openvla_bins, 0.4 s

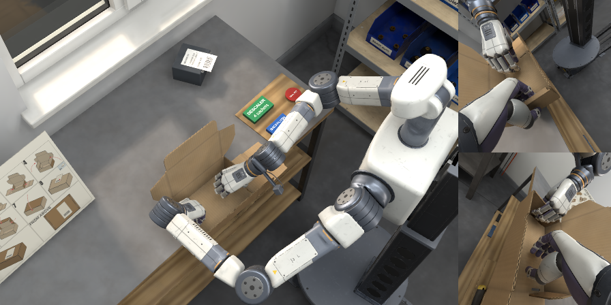R 4 124 1890, -19 31 93, -87 38 -31, 30, tips 15 24 124, 22 69 125, 4 70 125, -12 70 121, -27 72 109. L -116 234 1828, -11 57 81, -72 52 -46, 4, tips 17 -40 121, 21 -58 124, 4 -59 123, -12 -60 120, -27 -61 109. Base. Camera 2538, 1 -49 -87

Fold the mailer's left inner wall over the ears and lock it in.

110 134 138 122 133 125 79 128 128 128 128 128 128 128 128 128 128 128 128 128 128 128 128 116 106 144 143 120 27 127 143 133 128 118 131 128 123 129 128 124 128 128 124 128 128 128 128
